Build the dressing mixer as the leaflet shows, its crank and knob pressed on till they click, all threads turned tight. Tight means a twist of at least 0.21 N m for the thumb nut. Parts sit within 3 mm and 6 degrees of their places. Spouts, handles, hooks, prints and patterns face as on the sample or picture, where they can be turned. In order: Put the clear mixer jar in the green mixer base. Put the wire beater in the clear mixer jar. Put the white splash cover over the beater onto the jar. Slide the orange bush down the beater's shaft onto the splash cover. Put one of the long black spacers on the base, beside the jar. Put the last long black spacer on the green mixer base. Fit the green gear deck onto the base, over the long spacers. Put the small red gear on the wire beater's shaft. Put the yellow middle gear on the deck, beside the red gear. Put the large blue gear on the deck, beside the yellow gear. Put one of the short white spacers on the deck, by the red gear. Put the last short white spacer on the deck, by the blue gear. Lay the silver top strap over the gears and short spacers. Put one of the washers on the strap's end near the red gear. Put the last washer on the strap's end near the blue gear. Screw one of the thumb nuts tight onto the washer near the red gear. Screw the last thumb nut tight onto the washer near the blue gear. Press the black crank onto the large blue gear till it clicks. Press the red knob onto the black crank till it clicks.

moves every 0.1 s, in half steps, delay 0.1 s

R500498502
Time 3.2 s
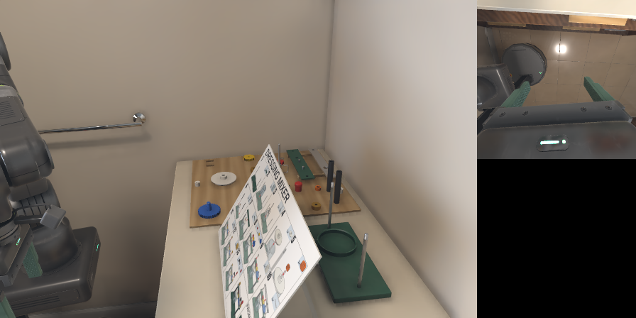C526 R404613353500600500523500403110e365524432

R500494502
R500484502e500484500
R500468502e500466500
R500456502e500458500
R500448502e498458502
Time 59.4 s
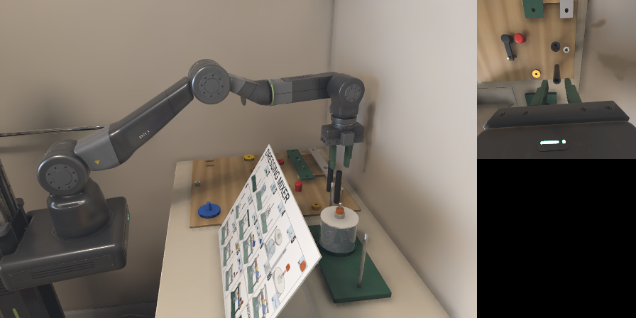C526 R566627482500600500599500514033e474556477

hold
R498506500
R498518498
R498532498
R498538498
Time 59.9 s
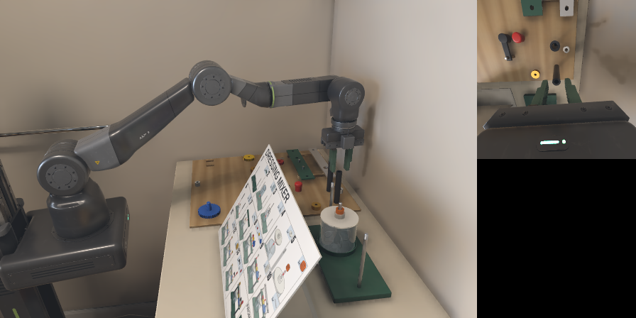C526 R566631481500600500599500514033e475558477

R498534500
R496524499
hold
hold
R498498500
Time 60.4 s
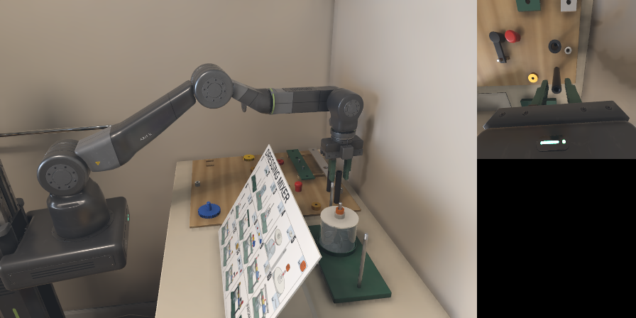C526 R566637481500600500599500514033e476559477

R498498500500500500480
hold
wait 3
R498500500500500500494
R498492500
R498480500
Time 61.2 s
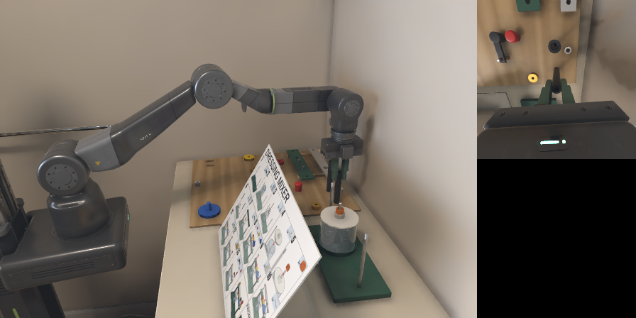C526 R567637481500600500599500514017e476559477

R498458500
R496432499
R493410493
R489398480
R484400465
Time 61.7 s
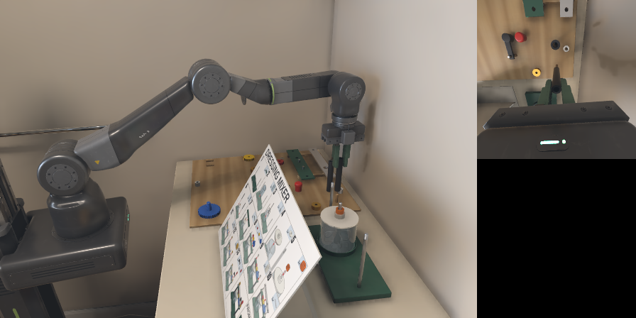C526 R566623481500600500599500514017e474555476

R476406449
R471418434
R465428421
R464436417
R463438419
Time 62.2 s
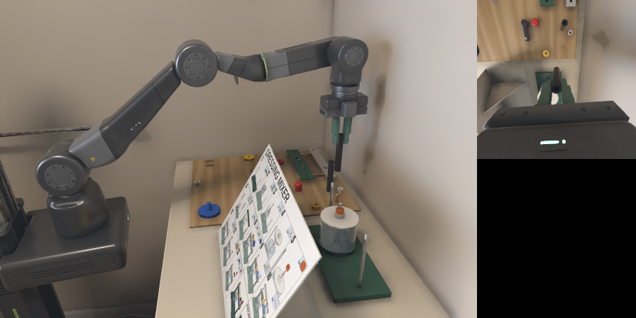C526 R560599465500600500599500514017e467541467

R466448427500500500500
R472458440
R481476458
R490496478
R495506493
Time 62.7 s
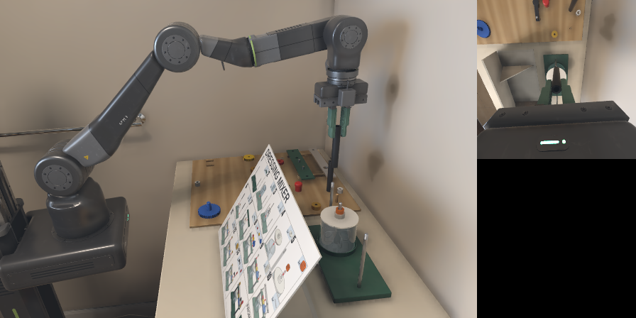C526 R552587447500600500599500514017e460531458

R496504499
hold
hold
hold
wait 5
R498508502
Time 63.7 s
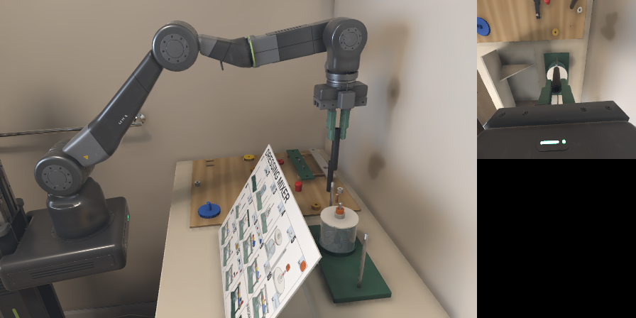C526 R552588446500600500599500514017e460530458

R498520502
R498532500498500500500
R498538500
R498532500
R496522499
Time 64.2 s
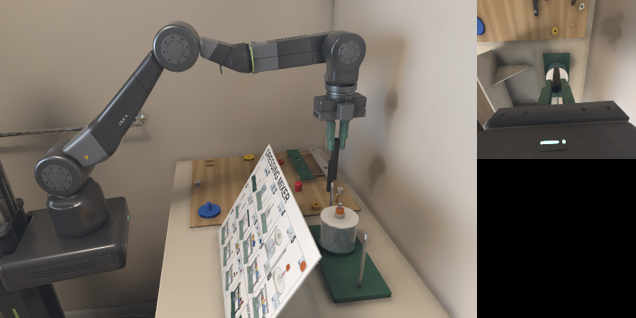C526 R552596446500600499599500514017e460531458

R496516499
R498516502
R498528502
R498542502
R498556500
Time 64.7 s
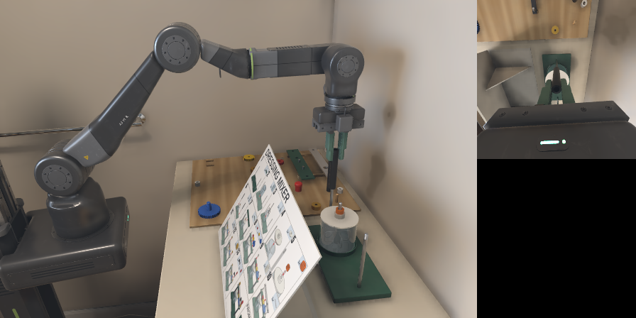C526 R552604446500600499599500514017e461532458

R498568500
R498572500
R496572501
R496572501
R498568502
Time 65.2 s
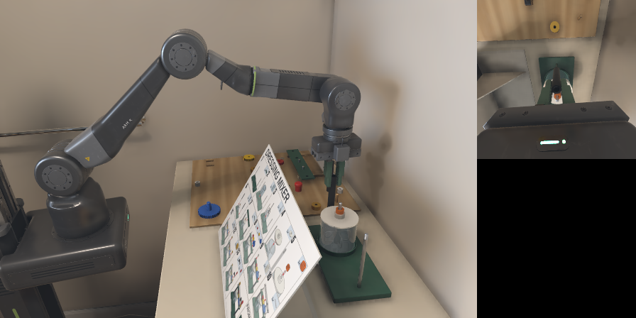C526 R552622446500600499599500514017e464535458

R498556500
R498540500
R498526500
R498514502
R498504502
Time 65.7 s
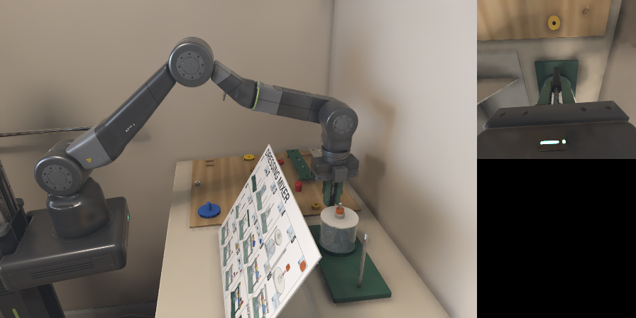C526 R552635446500600499599500514017e467540458

hold
hold
R498502502500500500511
hold
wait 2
R498490500
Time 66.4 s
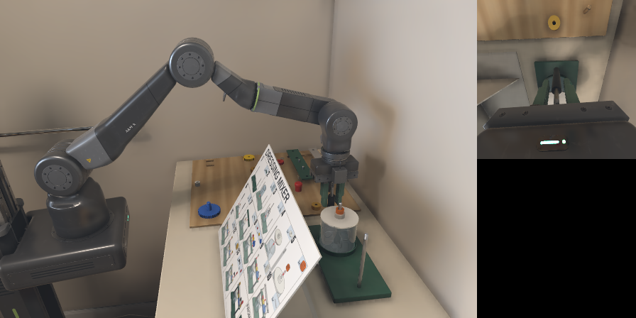C526 R552636446500600499599500514028e468540459

R498480500
R498462500
R496442501
R496428501
R498426502
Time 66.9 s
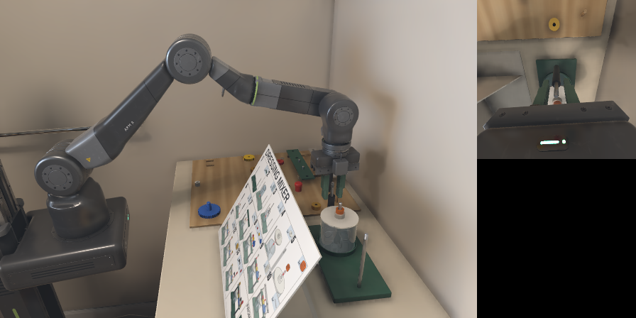C526 R552626446500600499599500514028e464536458

R502442511
R503468527498498500500
R508490548496496499505
R514504569494492499500
R518514584494492499500
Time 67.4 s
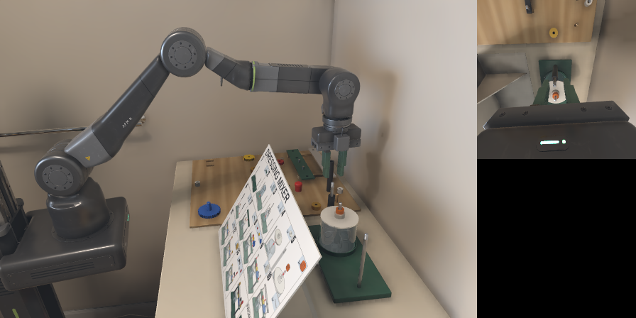C526 R554616454500600497599500516028e464536464

R518518594494492497500
R520516595494492497500
R520516595494490499500
R520518595494490499500
R520518595494492497500
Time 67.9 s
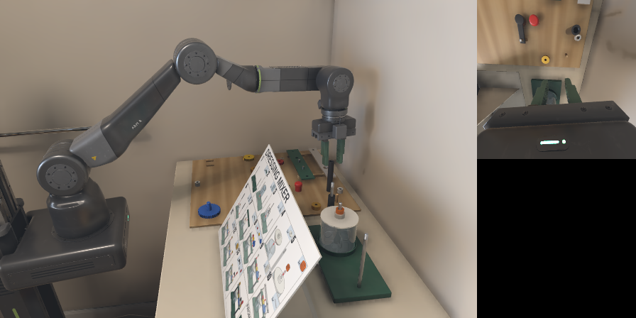C526 R560621480502600491597500525033e468547479

R518516584494492497500
R514514569494492499500
R509514550
R504516525500498498500
R501512506
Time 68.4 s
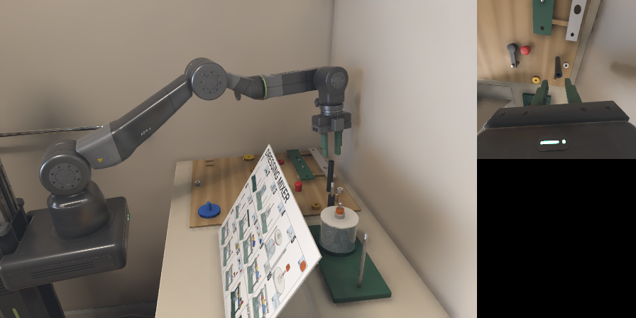C526 R564625498504599487595501531033e471558489

R498506500
R498502500500500500500
hold
hold
hold
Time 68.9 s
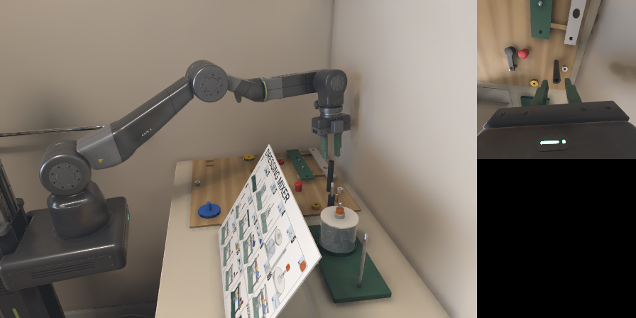C526 R565627499504599487595500531033e472559490

hold
hold
R499498496
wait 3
R498506498
R498518498
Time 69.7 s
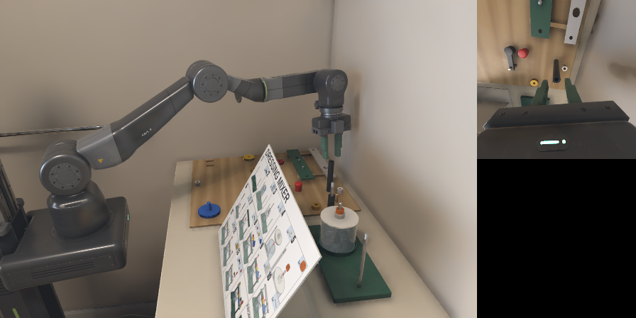C526 R565627499504599487595500531033e472559489

R498532498
R498540498
R498534498
R498522500
R498510500
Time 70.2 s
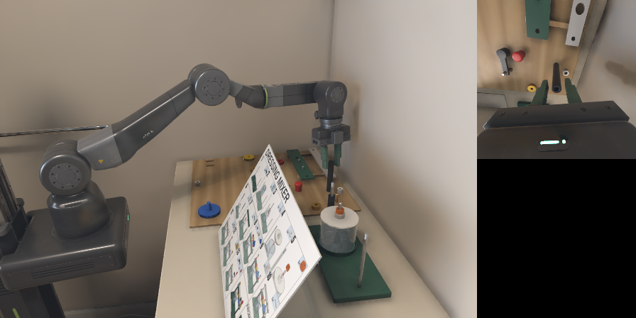C526 R565637499504599487595500531033e473562490

hold
hold
R496496499500500500480
hold
R498498498
hold
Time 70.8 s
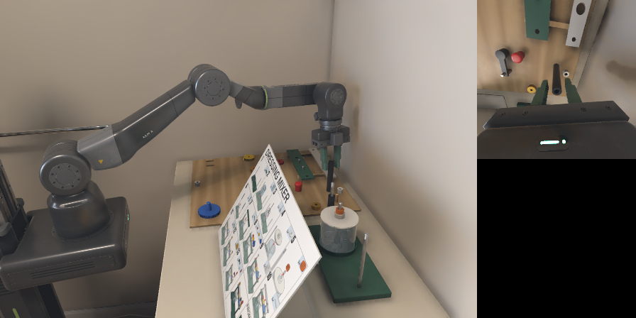C526 R565637499504599487595500531033e473562490

hold
hold
R498496500
R498486500
R496472499500500500495
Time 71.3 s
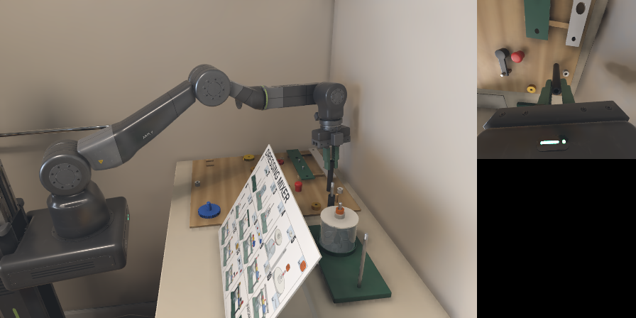C526 R565637499504599487595500531017e473562490

R496448497
R497428491
R495426469
R494438442
R492452417
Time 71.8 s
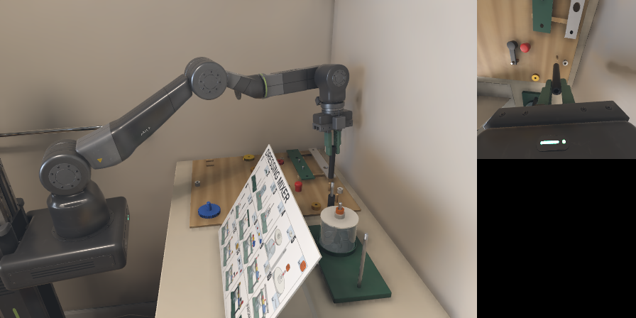C526 R565621494504599487595500531017e471557487

R491460403
R489464399
R489464399
R489464399
R489462399
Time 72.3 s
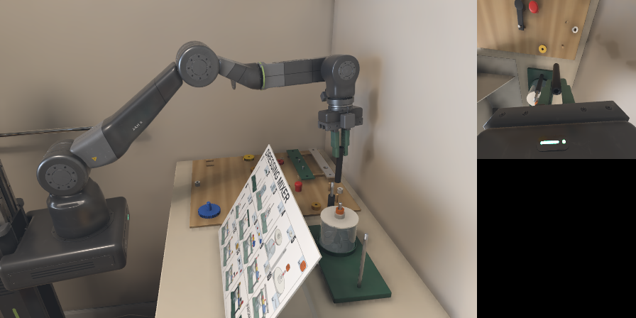C526 R562610465504599487595500531017e467542471

R489464399
R489464399
R489464399
R489462401
R489464401
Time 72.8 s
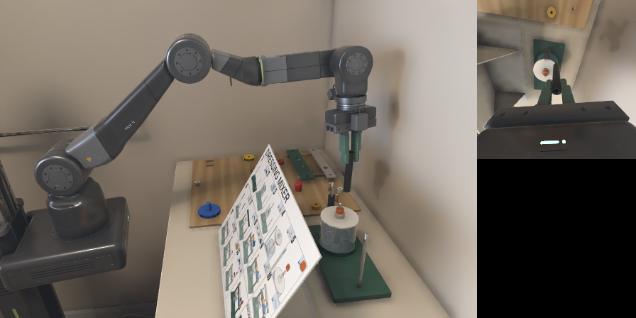C526 R560600437504599487595500531017e466538457

R491464401
R491464399
R489464401
R489464401
R490466405
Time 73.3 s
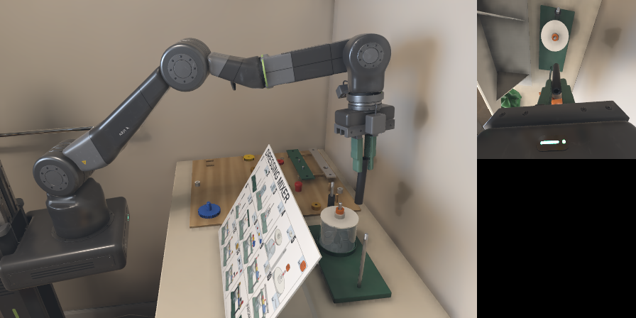C526 R558592411504599487595500531017e466539446

R491472421
R492480440
R492494464
R495508485
R496506497
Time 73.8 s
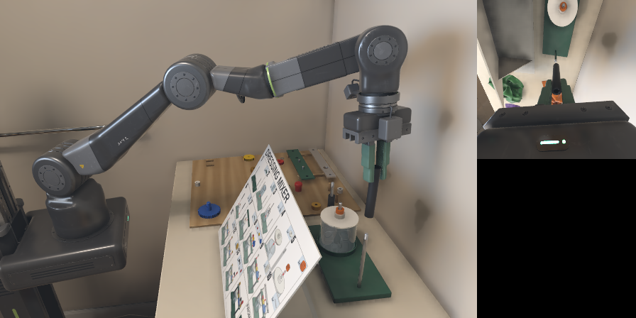C526 R557587394504599487595500531017e470546436

hold
hold
R496498501
hold
hold
hold
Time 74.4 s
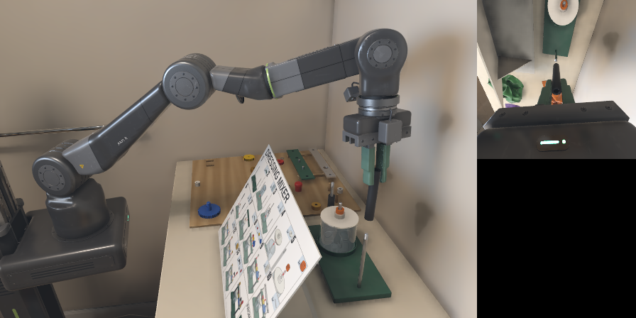C526 R557588394504599487595500531017e469545435

hold
hold
R497498506
hold
R495496503
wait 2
R498508502
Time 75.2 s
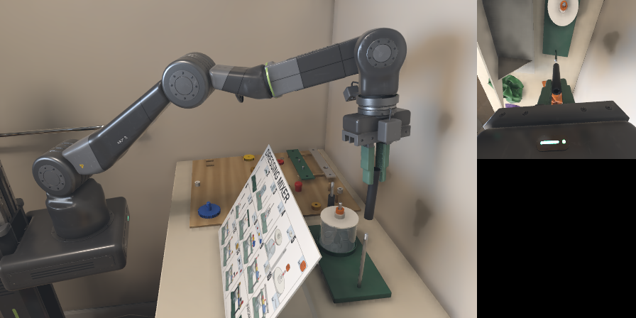C526 R556588394504599487595500531017e469545436

R498518502
R496532501
R496538499
R496532499
R498522502
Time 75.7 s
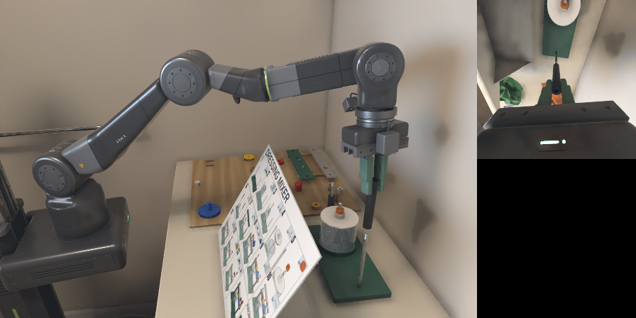C526 R556595394504599487595500531017e468543436

R498516502
R498518502
R498528502
R498542502
R495556503
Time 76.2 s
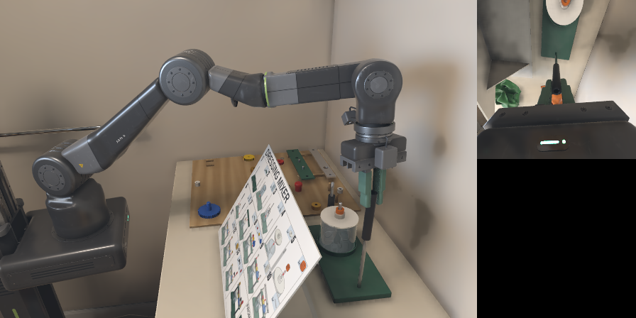C526 R557603394504599487595500531017e468543436

R495566503
R498570502
R498572502
R498572502
R498566502
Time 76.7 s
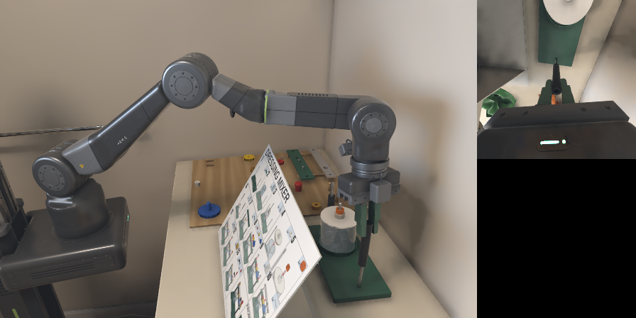C526 R556622394504599487595500531017e470547435

R498556502
R498542502
R498524502
R496512501
R496504501
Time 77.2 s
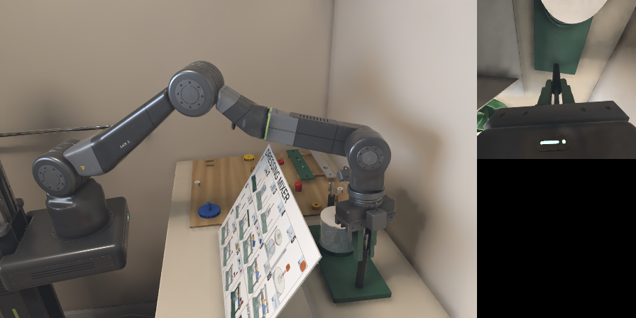C526 R557635394504599487595500531017e472550435

hold
R498500502
hold
R498500502500500500511
hold
hold
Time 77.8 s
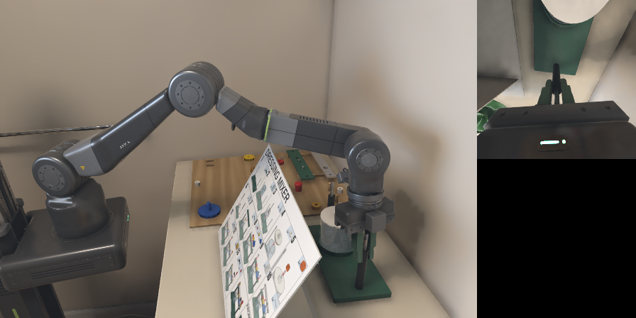C526 R556635394504599487595500531017e472550435

hold
hold
hold
R498494502
R498484502
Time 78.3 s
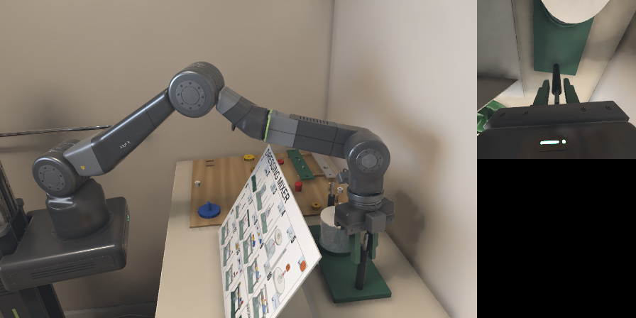C526 R556636394504599487595500531028e472550435

R498470502
R498446502
R498426502
R497420504
R496434510
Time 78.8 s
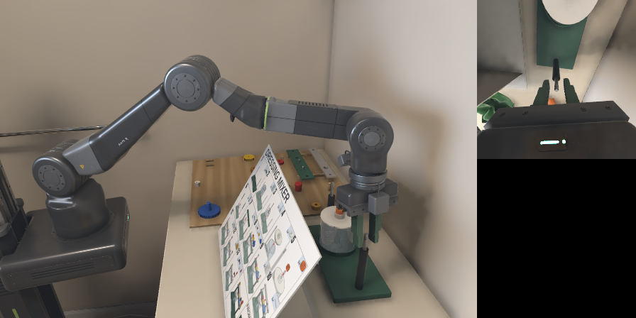C526 R556622394504599487595500531028e470546435

R497462530
R495488554502502500500
R492506580502504500500
R491512598502504500500
R491516608502504500500
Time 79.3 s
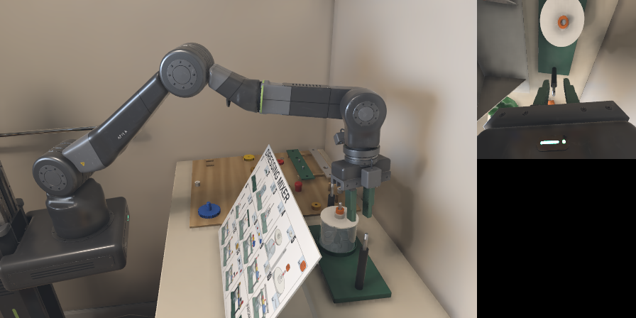C526 R556617408504599488596500529028e467541441

R491518608504506501535
R489520608504506501500
R491518608504504501500
R491516608504504501500
R491518608502504500500
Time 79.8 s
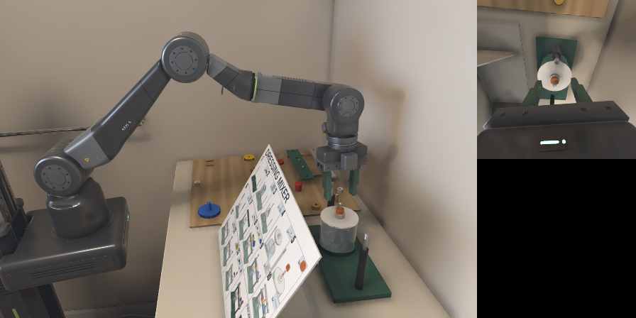C526 R554623440502600491597500524063e465536458

R489520608502504500500
R491518608504506501500
R492518606504506501500
R492518606504504501500
R492518606504504501500
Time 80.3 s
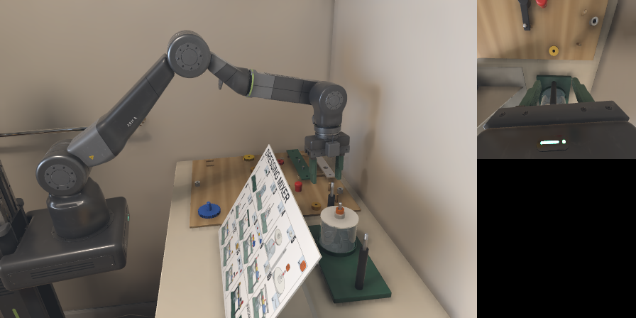C526 R552628467501600493598500520063e464537469

R492518606504504501500
R492520606504504501500
R492518606504506499500
R490518606
R492518606504504501500
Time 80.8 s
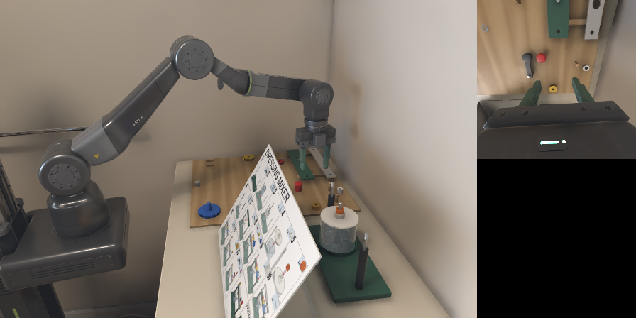C526 R550634500501600496599499515063e464543487

R492518606504506501500
R492518604504506501500
R492518606504504501500
R492520602504504501500
R493528584
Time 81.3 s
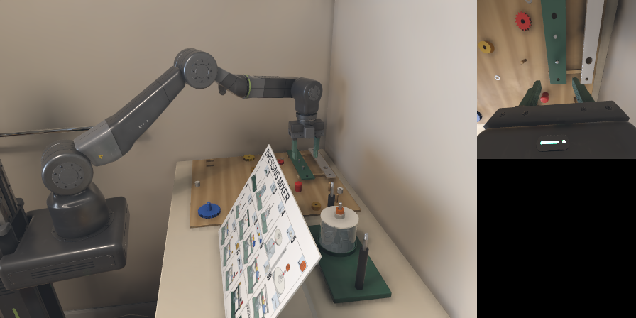C526 R548639527500600499599500511063e464552498

R494534560502502500500
R496532532
R498526512
R498514500
hold
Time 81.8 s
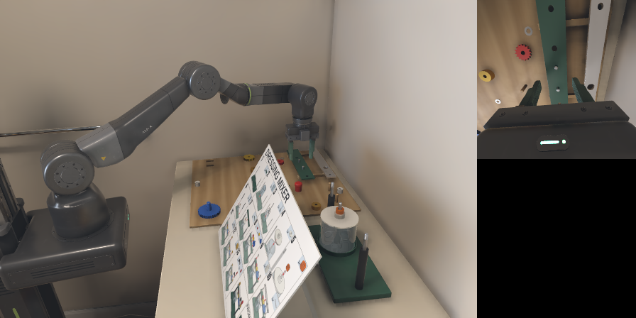C526 R548648539500600499600501510063e465562507

hold
hold
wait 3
R499498494
hold
hold
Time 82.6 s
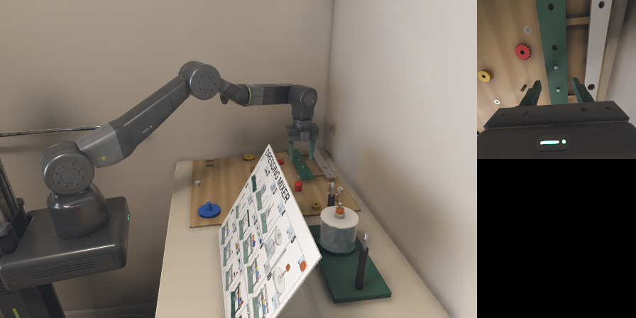C526 R548648538500600500600500510063e465562506

R498498498
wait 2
R498504498
R500512498500502500500
R501524496
R501534496
R498532498
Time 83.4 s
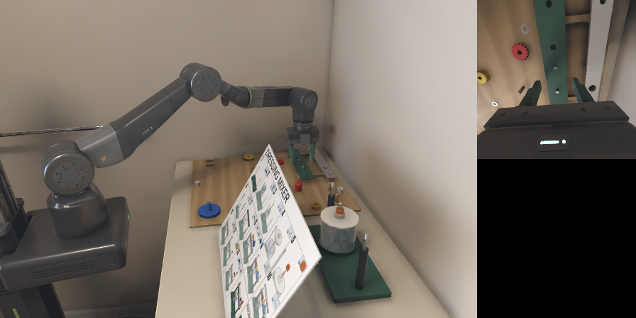C526 R548651538500600499600500509063e465564507

R498524498
R498510498
R498502498
R498498500502500498475
hold
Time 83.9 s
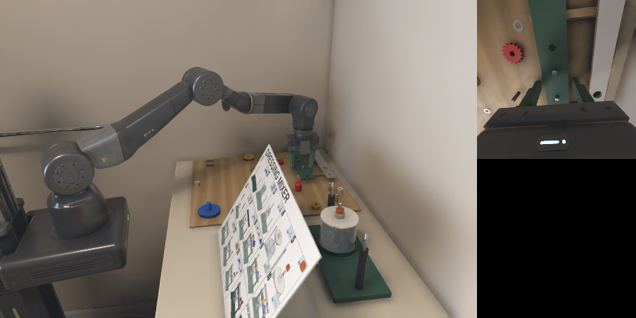C526 R548657538500600499600500509063e466567507

hold
hold
hold
hold
hold
R498488498
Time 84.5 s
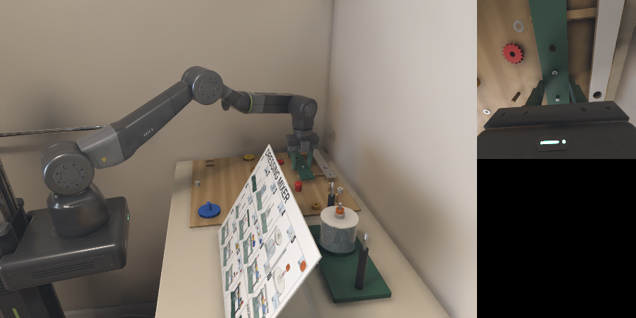C526 R548657538500600500600500509047e466566507

R498476498
R497452491
R493428481
R486424455
R478436429
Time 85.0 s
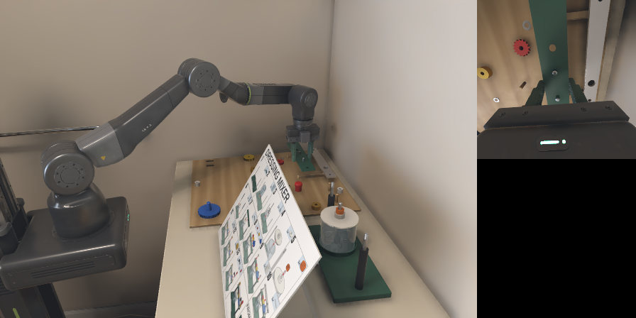C526 R547645535500600500600500509047e464560505

R471452408
R469466399
R468474395
R468476395
R470474393
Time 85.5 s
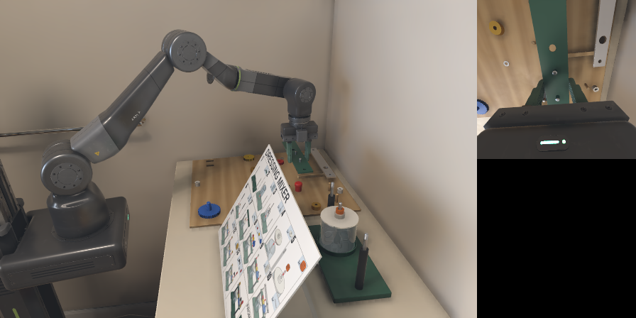C526 R540635509500600501600500509047e458538491

R474474394
R480474393
R484476392
R490474393
R494474393
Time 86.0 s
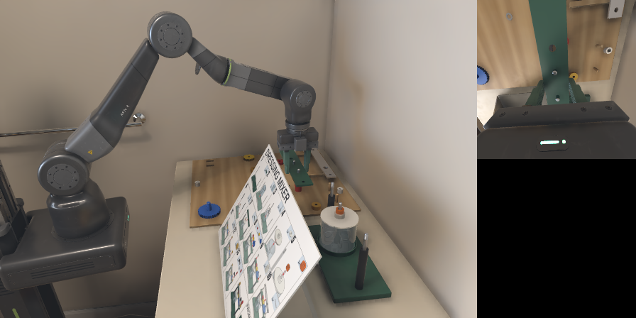C526 R534629479500600501600500509047e453526475

R500474392
R507474392
R513474393
R516476395
R522476396
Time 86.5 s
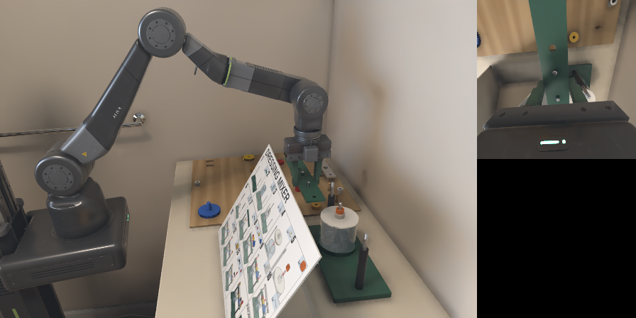C526 R536622449500600501600500509047e453523461

R524476397
R524476397
R524476397
R522478408
R517482426
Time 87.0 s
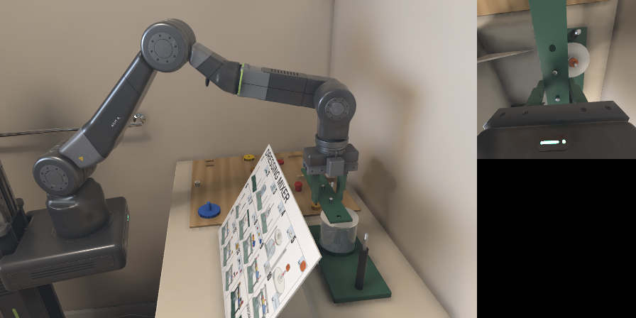C526 R544616418500600501600500509047e459530444

R509494451
R504508476
R501508494
R498502500
hold
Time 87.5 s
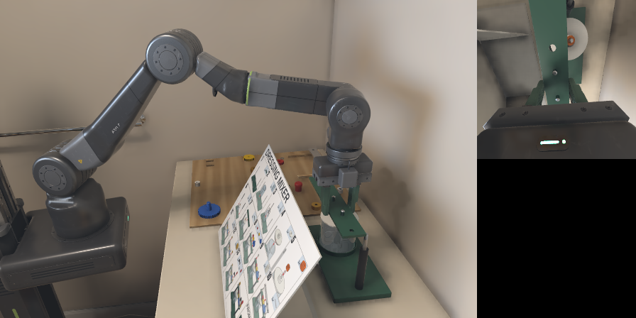C526 R546617411500600500600500509047e461533441

hold
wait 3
R497496506
R497496508
hold
hold
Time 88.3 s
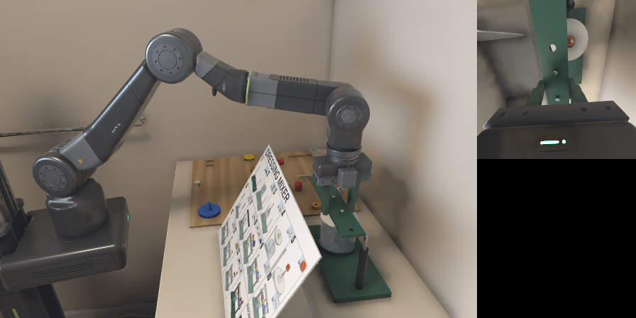C526 R546617412500600500600500509047e461533441

hold
R506498503
R513498504
R523498508500502500500
R531498509
R529500509
